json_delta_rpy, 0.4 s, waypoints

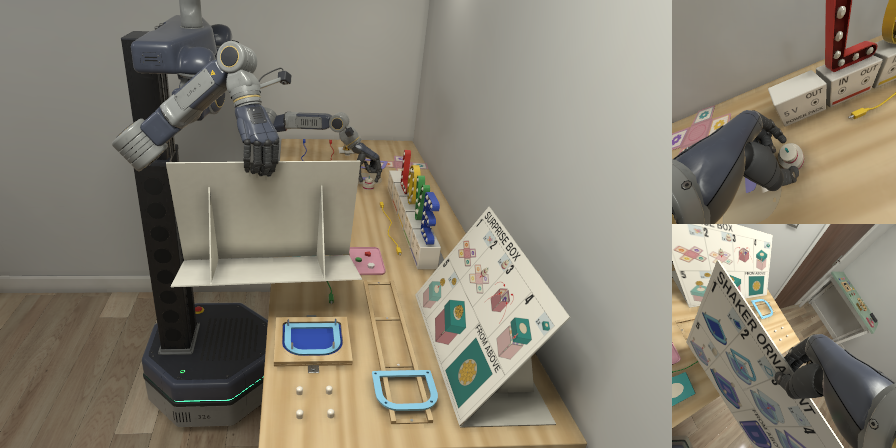R 266 -568 1221, -5 9 -99, 46 -88 -11, 0, tips 19 47 122, 20 59 126, 5 53 125, -11 48 119, -28 54 110. L 612 133 895, 0 -34 -94, -100 0 0, 26, tips 15 -19 124, 15 -75 125, 6 -44 74, -10 -40 66, -21 -39 60. Base. Camera 330 -1647 1667, 8 88 -47, 100 -7 4

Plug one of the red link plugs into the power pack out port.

{"right": {"position": {"x": 0.0, "y": 0.0, "z": 0.8}, "thumb": {"thumb_x": -7.7, "thumb_y": 29.1, "thumb_z": -18.2}, "index": {"index_x": -1.4, "index_y": -26.9, "index_z": -13.0}, "middle": {"middle_x": 0.2, "middle_y": -8.2, "middle_z": -4.2}, "ring": {"ring_x": 0.4, "ring_y": -2.8, "ring_z": -1.6}, "little": {"little_x": 0.5, "little_y": -0.5, "little_z": 0.0}}, "left": {"position": {"x": -20.9, "y": 17.9, "z": 53.4}, "thumb": {"thumb_x": 0.2, "thumb_y": 0.3, "thumb_z": 0.0}, "index": {"index_x": 0.0, "index_y": -0.2, "index_z": 0.0}, "middle": {"middle_x": 0.0, "middle_y": -0.1, "middle_z": 0.2}, "ring": {"ring_x": 0.0, "ring_y": -0.1, "ring_z": -0.7}, "little": {"little_x": 0.2, "little_y": 0.0, "little_z": 0.1}}, "base": {"forward": 0.1, "left": -0.1, "turn_left": 0.0}}
